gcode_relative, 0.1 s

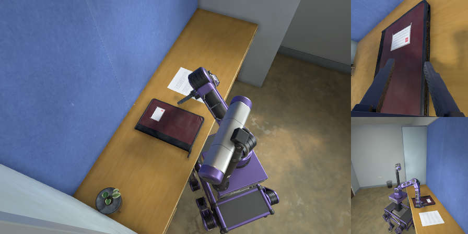R 473 152 822, 1 87 -50, 46 -45 -77, 50. Camera -310 402 2100, 47 -13 -87, -33 -94 -4

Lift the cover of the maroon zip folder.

G4 P0
